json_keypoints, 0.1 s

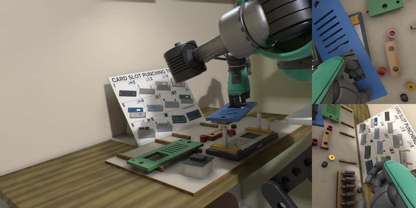R 502 -411 1008, 0 0 -100, 50 87 -1, 19, tips 17 24 106, 17 71 107, 6 44 74, -10 40 66, -21 39 59. L 377 -163 949, 25 -60 -76, 35 -68 64, 13, tips 17 -39 122, 23 -68 125, 6 -66 125, -10 -43 56, -22 -42 51. Base. Camera -220 815 1178, 72 -67 -18, -69 -72 -9
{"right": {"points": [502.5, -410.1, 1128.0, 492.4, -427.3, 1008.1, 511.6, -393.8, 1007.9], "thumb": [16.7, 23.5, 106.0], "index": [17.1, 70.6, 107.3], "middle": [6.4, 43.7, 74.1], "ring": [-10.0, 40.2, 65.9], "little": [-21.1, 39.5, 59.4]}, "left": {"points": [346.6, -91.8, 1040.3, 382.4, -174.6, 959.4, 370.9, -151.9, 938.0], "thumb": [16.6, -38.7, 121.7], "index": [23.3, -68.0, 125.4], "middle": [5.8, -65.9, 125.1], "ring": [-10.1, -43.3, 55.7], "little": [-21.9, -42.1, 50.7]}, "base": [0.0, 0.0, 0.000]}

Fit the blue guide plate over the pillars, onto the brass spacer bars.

{"right": {"points": [502.4, -410.1, 1128.1, 492.2, -427.3, 1008.2, 511.5, -393.7, 1008.0], "thumb": [17.0, 23.1, 106.5], "index": [17.0, 70.7, 107.2], "middle": [6.5, 43.7, 74.2], "ring": [-10.1, 40.2, 65.1], "little": [-21.5, 39.7, 59.3]}, "left": {"points": [330.6, -106.5, 1044.5, 351.2, -188.0, 958.3, 346.4, -173.3, 945.5], "thumb": [19.3, -50.1, 117.5], "index": [22.6, -56.7, 122.1], "middle": [5.3, -54.1, 119.3], "ring": [-10.2, -43.6, 55.6], "little": [-21.5, -42.1, 50.6]}, "base": [0.1, 0.0, 0.000]}
